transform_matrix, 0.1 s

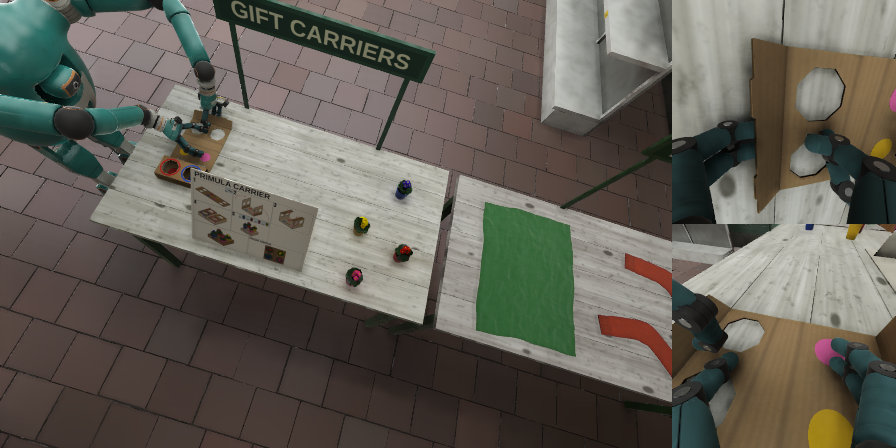R 555 84 21, 81 20 -55, 29 -95 8, 102, tips 0 -60 145, 12 59 147, -12 59 147. L 547 196 13, 1 -24 -97, 3 -97 24, 39, tips 0 29 130, 12 -28 130, -12 -28 130. Base. Camera 1196 -585 1240, 0 39 -92, 95 30 12
right matrix: 0.508 0.286 0.813 0.555 0.223 -0.955 0.197 0.084 0.832 0.082 -0.549 0.021; gripper: 0.102; thumb: 0.000 -0.060 0.145; index: 0.012 0.059 0.147; middle: -0.012 0.059 0.147
left matrix: 1.000 0.027 0.014 0.547 0.029 -0.970 -0.243 0.196 0.007 0.243 -0.970 0.013; gripper: 0.039; thumb: 0.000 0.029 0.130; index: 0.012 -0.028 0.130; middle: -0.012 -0.028 0.130
base: 0.000 0.000 0.000

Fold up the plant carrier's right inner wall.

right matrix: 0.516 0.288 0.807 0.555 0.236 -0.953 0.189 0.083 0.824 0.093 -0.559 0.010; index: 0.012 0.059 0.146; middle: -0.012 0.058 0.147
left matrix: 1.000 0.027 0.012 0.548 0.029 -0.970 -0.243 0.184 0.005 0.243 -0.970 0.022; index: 0.012 -0.027 0.130; middle: -0.012 -0.027 0.130
